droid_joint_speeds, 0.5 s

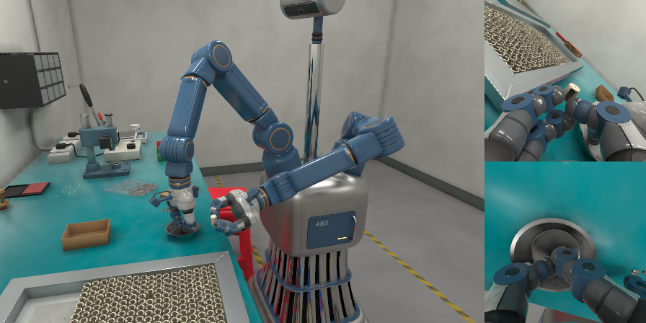R joints 82 15 30 115 -30 40 128, 244 -516 25, 0 1 -100, -94 -34 -1, 35, tips 0 -19 112, 16 -6 112, -15 83 108. L joints -22 85 43 93 -7 -38 73, 360 -438 79, 34 -92 -19, -67 -37 65, 0, tips 0 11 109, 16 -10 112, -16 0 106. Torso joints 18. Camera 1087 -560 486, -92 24 -32, 25 97 -1

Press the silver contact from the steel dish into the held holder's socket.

[0.01, -0.07, 0.02, -0.02, 0.08, 0.07, -0.07, 0.70, 0.000, 0.000, 0.000, 0.000, 0.000, 0.000, 0.000, 0.000, 0.000, 0.00, 0.00, 0.00, 0.00, 0.00, 0.00, 0.00, 1.00, 0.000, 0.000, 0.000, 0.000, 0.000, 0.000, 0.000, 0.000, 0.000, 0.000]
